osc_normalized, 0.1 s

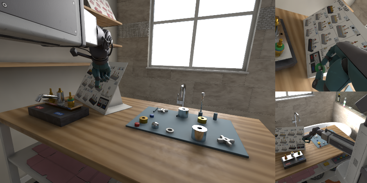R 610 331 150, 0 4 -100, 74 68 2, 2, tips 18 32 104, 18 65 105, 7 32 73, -8 29 66, -17 31 58. Base. Camera 201 -141 273, 83 52 -22, 54 -84 3

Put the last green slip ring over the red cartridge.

[-0.043, 0.140, -0.006, 0.001, -0.011, 0.008, 1.00, 0.000, 0.000, 0.000, 0.000, 0.000, 0.000, 0.000, 0.000, 0.000, 0.000, 0.000, 0.000, 0.000, 0.000, 0.000, 0.000, 0.000, 0.000]
